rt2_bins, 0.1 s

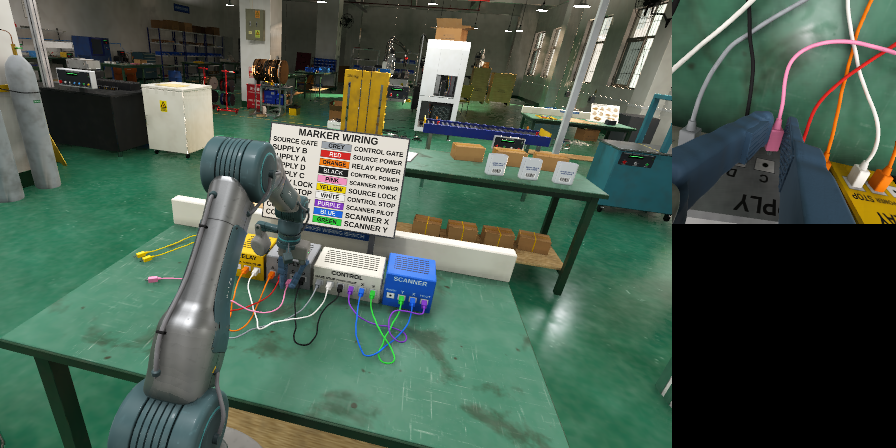R 605 -96 846, 1 5 -100, 21 98 5, 13. Base. Camera -337 -197 1481, 91 -3 -41, 0 -100 8

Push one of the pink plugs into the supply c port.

0 130 128 128 128 128 128 255 128 128 128
